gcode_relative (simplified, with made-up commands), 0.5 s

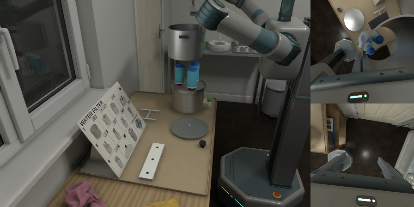R 525 -470 405, 0 0 -100, 0 -100 0, 128. L 469 102 450, 0 0 -100, 95 -31 0, 3. Base. Camera 363 1464 790, 24 -84 -48, -97 -25 -3

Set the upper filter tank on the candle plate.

T1 G91 G1 X0.4 Y0.0 Z-0.2
T2 G91 G1 X-13.3 Y4.9 Z-95.0 A0.0 B0.0 C-0.4 S0.0
